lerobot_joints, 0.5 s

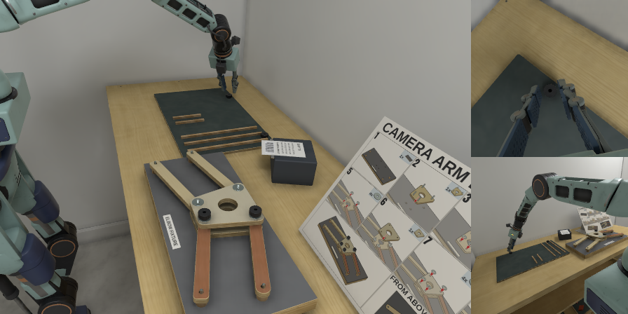R joints -20 69 -9 52 40 40 119, 755 295 59, 30 40 -87, 80 -61 0, 32. Torso joints 439. Base. Camera 302 -897 541, 33 78 -53, 93 -36 5
{"j1.pos": -19.7, "j2.pos": 69.2, "j3.pos": -8.6, "j4.pos": 51.8, "j5.pos": 40.0, "j6.pos": 40.3, "j7.pos": 119.0, "grip.pos": 23, "t1.pos": 439.3, "forward.pos": 0.0, "left.pos": 0.0, "turn_left.pos": 0.0}

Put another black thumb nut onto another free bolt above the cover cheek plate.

{"j1.pos": -19.5, "j2.pos": 70.5, "j3.pos": -8.1, "j4.pos": 51.8, "j5.pos": 40.3, "j6.pos": 39.0, "j7.pos": 118.2, "grip.pos": 23, "t1.pos": 439.3, "forward.pos": -0.1, "left.pos": 0.1, "turn_left.pos": 0.0}
